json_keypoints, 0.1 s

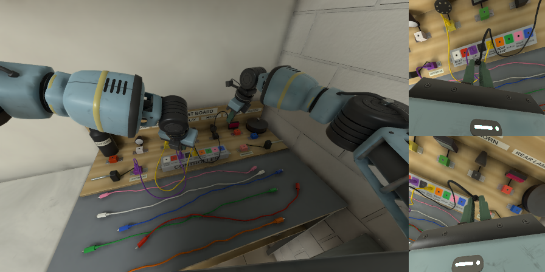R 666 -164 176, 23 23 -95, 74 -67 2, 12. L 513 54 162, 43 3 -90, -28 -95 -16, 12. Base. Head -4 40. Camera 135 -6 523, 76 -5 -64, -7 -100 0
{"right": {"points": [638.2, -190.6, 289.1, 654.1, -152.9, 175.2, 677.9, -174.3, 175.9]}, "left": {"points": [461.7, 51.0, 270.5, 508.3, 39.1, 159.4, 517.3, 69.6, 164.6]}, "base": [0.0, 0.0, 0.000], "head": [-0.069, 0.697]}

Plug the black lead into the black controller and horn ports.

{"right": {"points": [658.1, -176.4, 266.7, 686.9, -130.6, 159.1, 701.3, -144.8, 158.8]}, "left": {"points": [475.7, 46.8, 249.5, 535.3, 35.2, 145.5, 539.0, 55.0, 147.4]}, "base": [-0.1, 0.0, 0.000], "head": [-0.071, 0.695]}
